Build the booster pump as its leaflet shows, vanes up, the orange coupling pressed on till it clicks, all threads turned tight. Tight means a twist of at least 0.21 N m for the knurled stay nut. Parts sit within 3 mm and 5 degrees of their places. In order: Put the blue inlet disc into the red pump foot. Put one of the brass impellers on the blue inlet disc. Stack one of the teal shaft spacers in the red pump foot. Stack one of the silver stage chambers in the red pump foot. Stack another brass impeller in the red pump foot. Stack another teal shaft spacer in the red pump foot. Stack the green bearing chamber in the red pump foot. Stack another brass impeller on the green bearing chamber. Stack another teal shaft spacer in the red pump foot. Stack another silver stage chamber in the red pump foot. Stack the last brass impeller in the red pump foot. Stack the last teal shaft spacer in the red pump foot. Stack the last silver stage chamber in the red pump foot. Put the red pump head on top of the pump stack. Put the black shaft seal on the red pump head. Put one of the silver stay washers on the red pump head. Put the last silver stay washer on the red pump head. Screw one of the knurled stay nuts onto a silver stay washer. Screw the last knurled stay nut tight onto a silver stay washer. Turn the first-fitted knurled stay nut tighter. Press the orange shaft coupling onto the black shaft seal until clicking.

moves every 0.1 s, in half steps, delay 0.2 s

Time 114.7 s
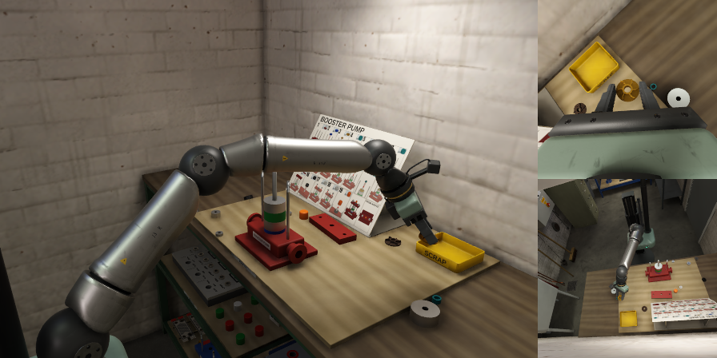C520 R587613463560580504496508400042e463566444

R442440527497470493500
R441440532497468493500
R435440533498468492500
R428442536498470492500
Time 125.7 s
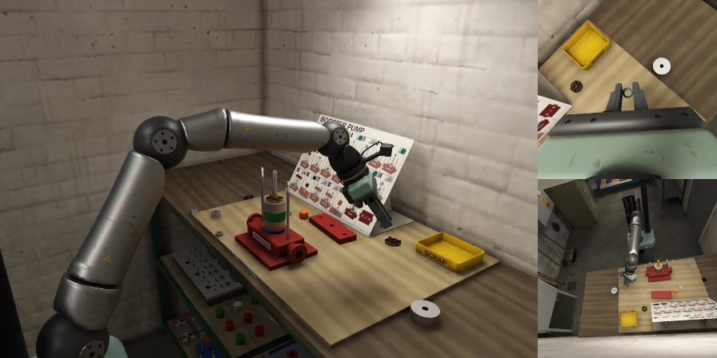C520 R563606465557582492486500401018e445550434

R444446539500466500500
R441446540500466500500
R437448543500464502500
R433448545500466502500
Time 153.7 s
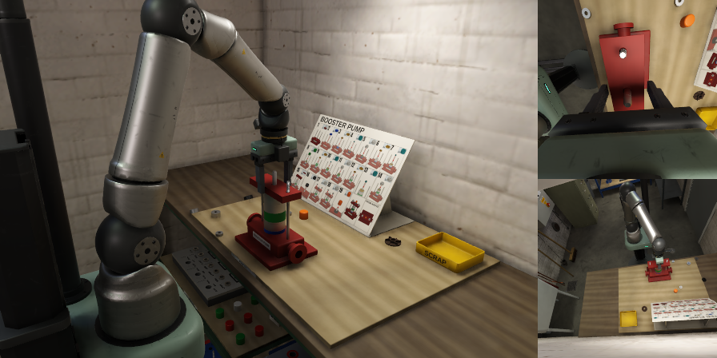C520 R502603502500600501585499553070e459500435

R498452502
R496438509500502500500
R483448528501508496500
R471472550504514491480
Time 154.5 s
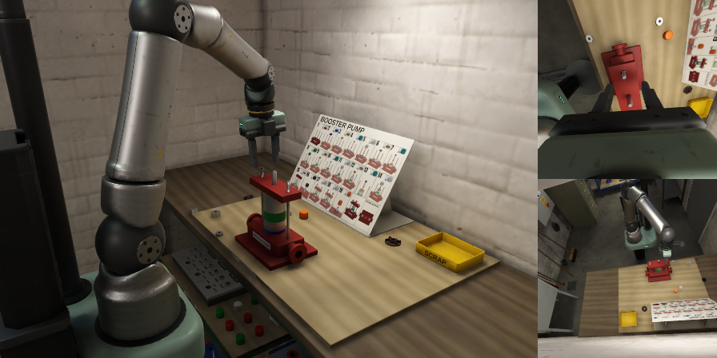C520 R494590518508600503591491540050e455500438

R467534592502514491500
R473542593503512493500
R477546590503508493500
R480550587501506496500
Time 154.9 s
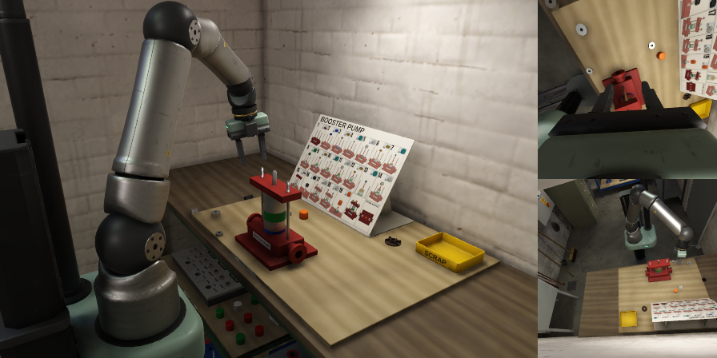C520 R487598539516599504595484528050e456507455

R486558586
R490562583
R491562581502500500500
R492562583
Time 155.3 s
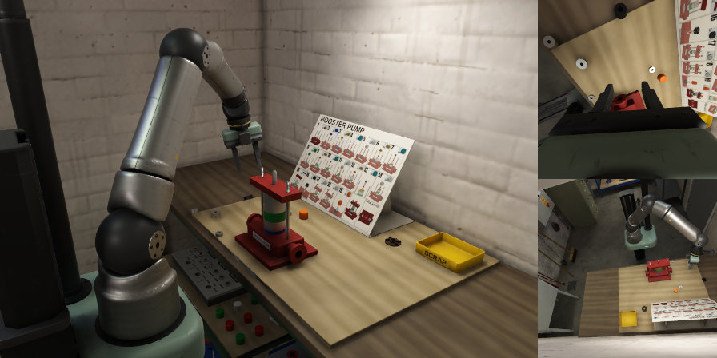C520 R483610558518598503595482526050e458520473

R492562583
R492562583
R491560581
R492556573
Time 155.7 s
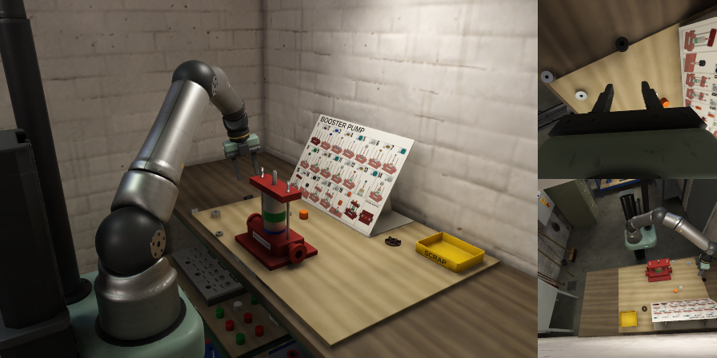C520 R482624576518598503595482525050e458538489

R494540552
R496524531
R499510515
hold
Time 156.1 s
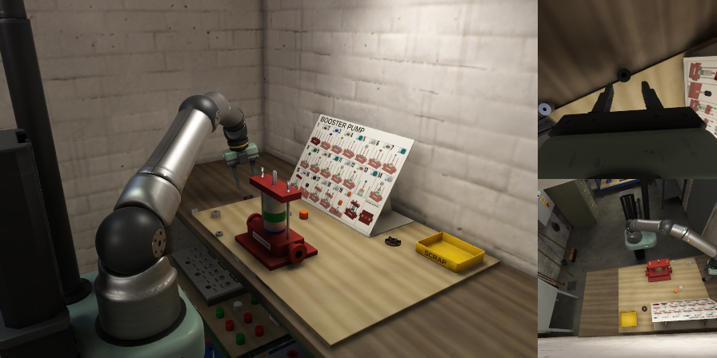C520 R480633589518598503595482526050e457556499

hold
hold
hold
R502514502
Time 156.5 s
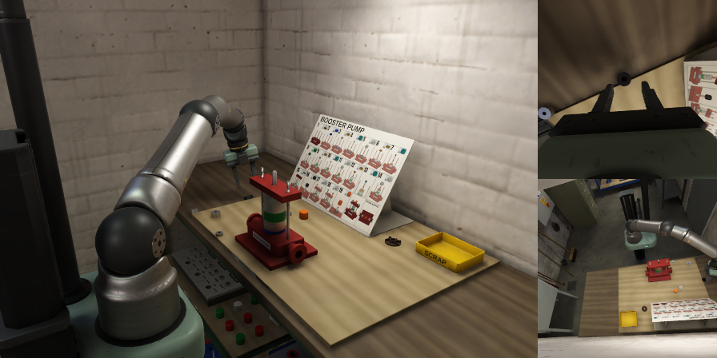C520 R480634589518598504595482526050e457557499

R502528502
R502544500
R500550500
R500544500
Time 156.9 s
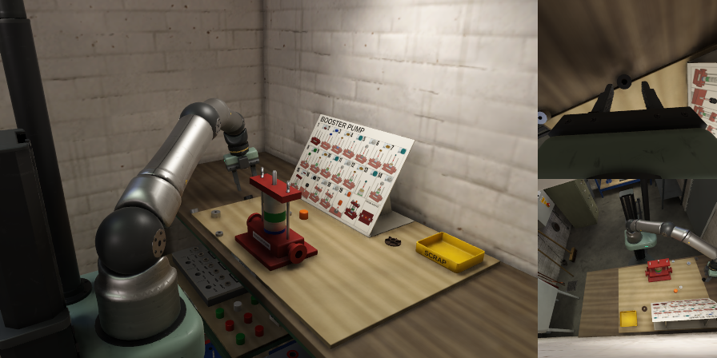C520 R480639589518598504595482526050e457559500

R500528500
R500512500
hold
hold
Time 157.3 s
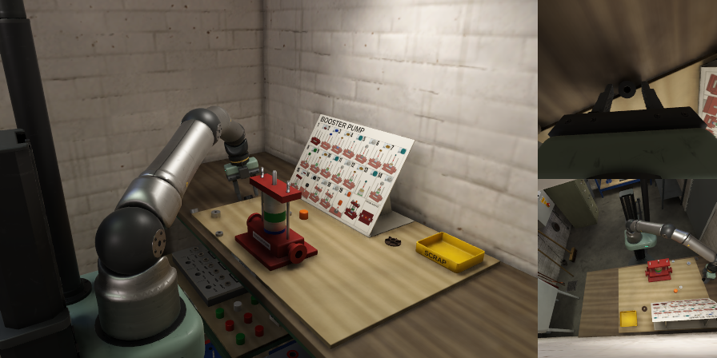C520 R480646589518598504595482526050e458563501

R500500500500500500460
R500500500500500500460
R500500500500500500460
R500500500500500500490
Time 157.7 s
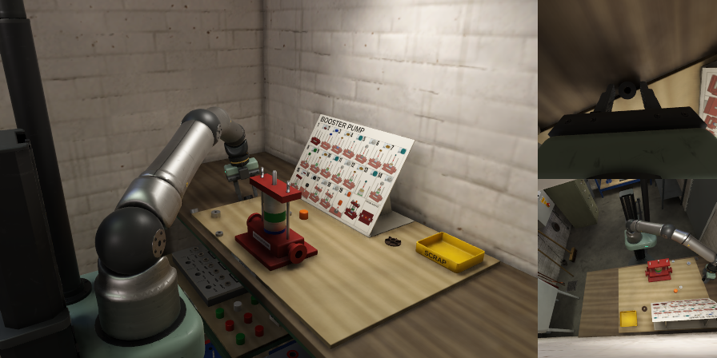C520 R480646589518598504595482526030e457563501

R500500500500500500490
R500500500500500500490
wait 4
R500484500
R501466496502502500500
R503444485502506502500
R507428472505512503500
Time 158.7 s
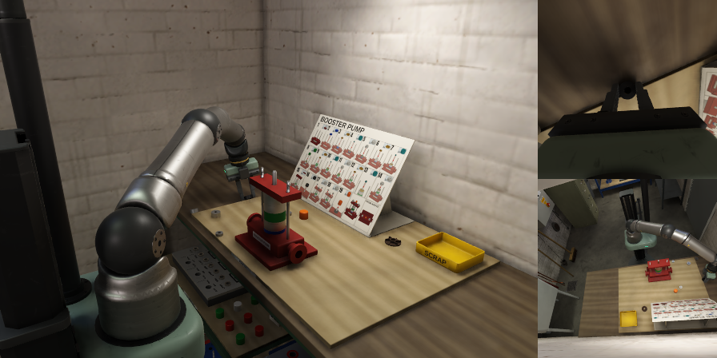C520 R480644589518598504595482525029e457560500

R513424451507522505500
R515428432509528506500
R516430426511530506500
R518432425513532506500
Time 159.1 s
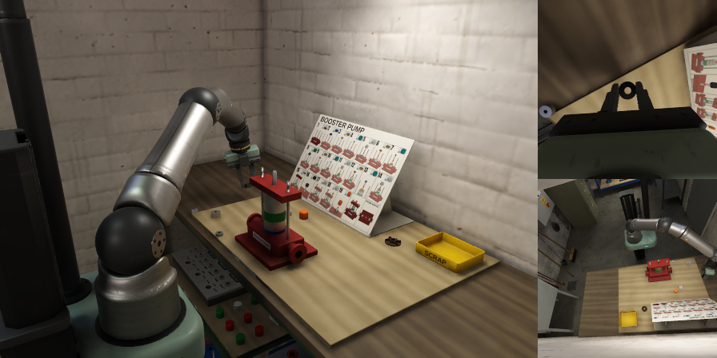C520 R482629581516598507598483512029e459539490

R518434425513532506500
R520434425513532504500
R520432425513532502500
R520432425513530502500
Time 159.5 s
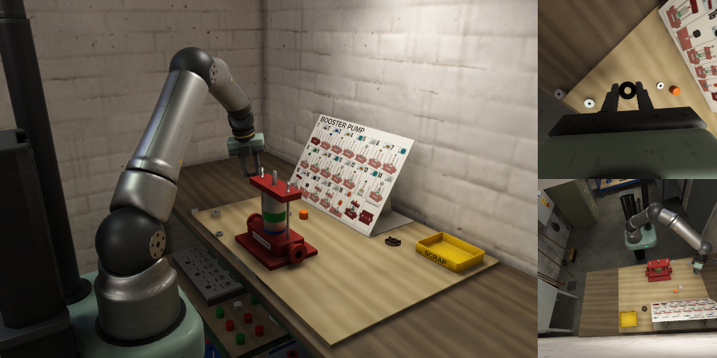C520 R486614564515598514598487486029e458519472

R520434425513530502500
R522436424512532500500
R522442424512532500500
R522448422514530497500
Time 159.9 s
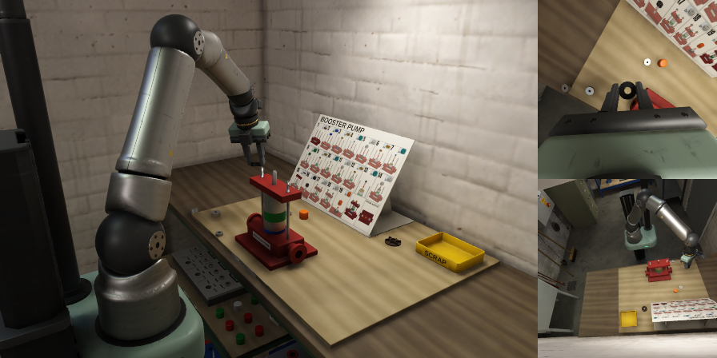C520 R491599547518596520592491462029e453505453

R522456424514530497500
R522462424512532498500
R522470424511532496500
R522474422513530493500
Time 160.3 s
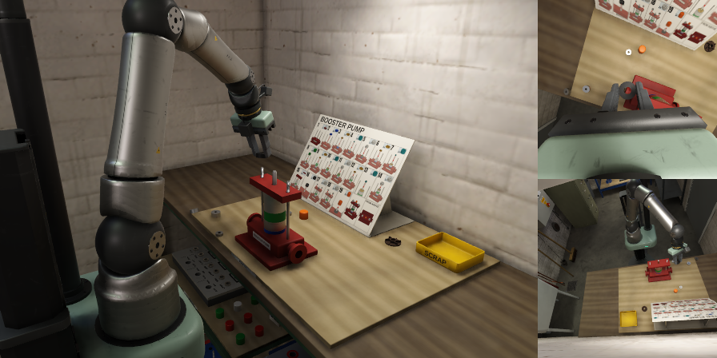C520 R496588530525593526580495440029e448498436

R522480422511530492500
R522488424511530492500
R520500435509526494500
R517508450507520495500
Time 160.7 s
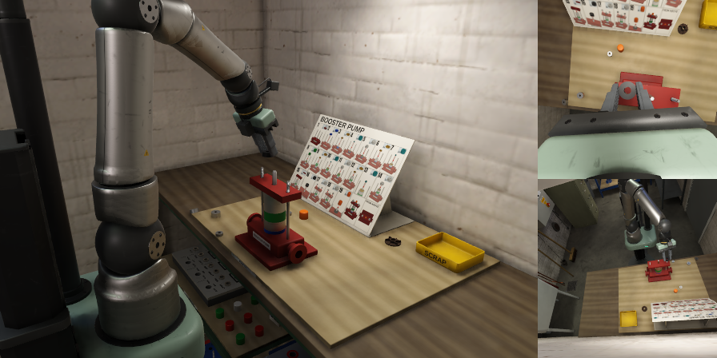C520 R500583512536589527563498422029e442495420

R509520472504512497500
R502526487
R502520498
R500508500500500498500
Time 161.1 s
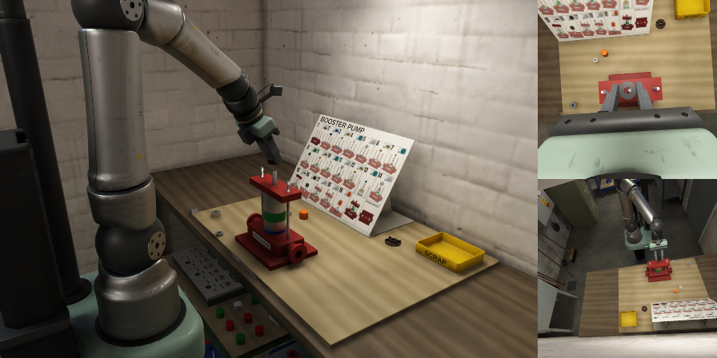C520 R503585503542587526553500415029e441495416

R500502500
R500500500500500500500
hold
hold
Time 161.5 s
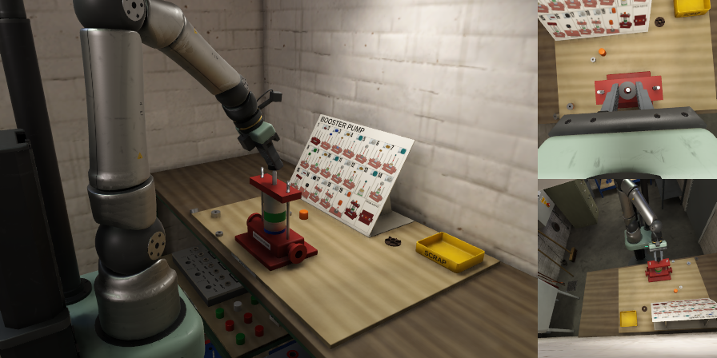C520 R503587503543586526553499415029e441495416

hold
R500510500
R500520500
R500524500
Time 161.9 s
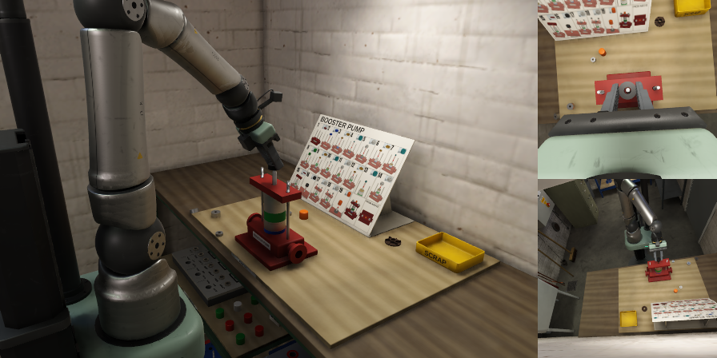C520 R503588503543587526552500415029e441495417

R500524500
R498528500
R498532500
R498534500
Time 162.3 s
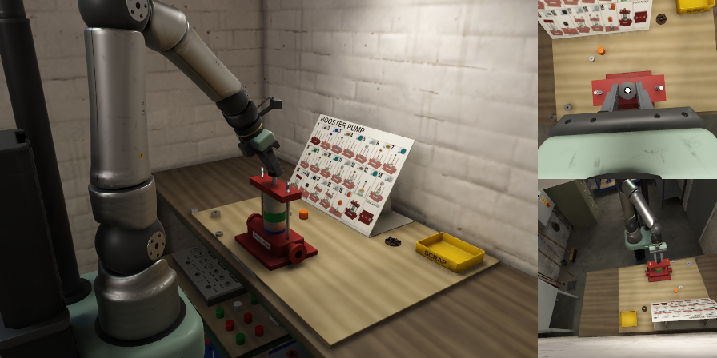C520 R503593503543586526552500415029e442495419

R498534500
R498532500
R498528498
R498522498
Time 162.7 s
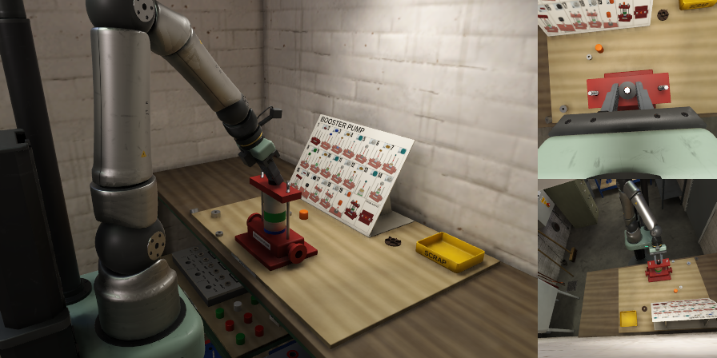C520 R504598503544586526552500415029e444495422

hold
hold
R498512498
R498502498
R498500498498498502500
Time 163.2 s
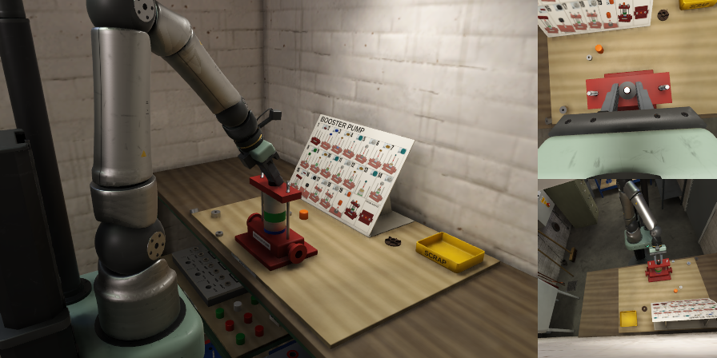C520 R504598503544586527552500415029e443495422

R498500498500498502515
hold
R500500500
hold
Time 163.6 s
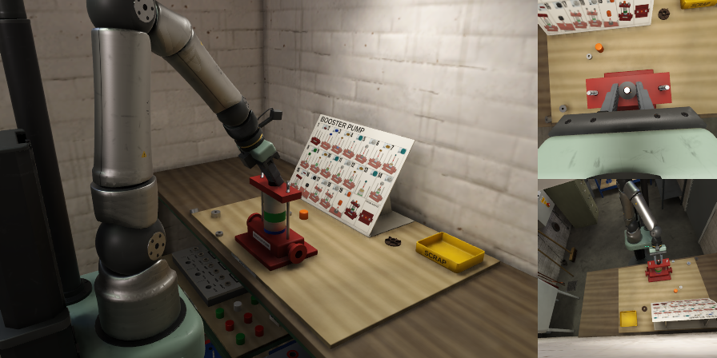C520 R503598503543586527553500415044e443495422

R500498500
R498486500
R493472503
R472462516
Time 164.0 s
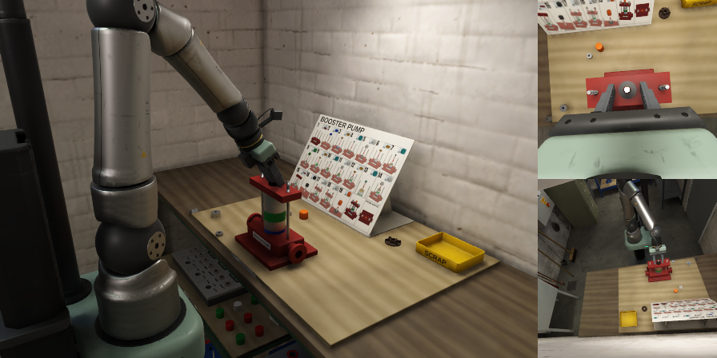C520 R503598503542587527553500415044e443495421

R450460528498500500496
R430484536495500505500
R413512543494500509500
R420546538491500516500
